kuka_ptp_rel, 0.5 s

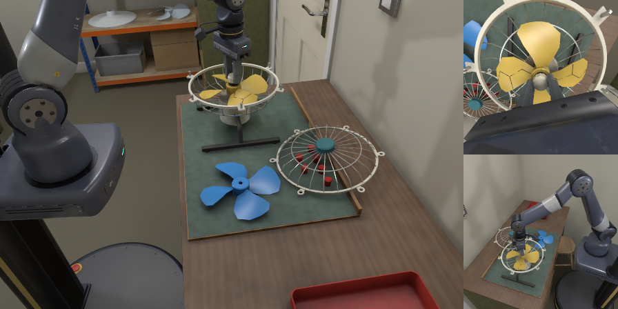R joints -34 41 76 0 63 -1, 477 280 999, 0 0 -100, -57 82 0, 29. Torso joints 553. Base. Camera 474 -633 1465, -1 77 -64, 100 -2 -4

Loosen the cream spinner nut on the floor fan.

PTP_REL {A1 -0.03, A2 -0.06, A3 0.05, A4 0.08, A5 0.04, A6 -56.83}
GRIP(0.0)
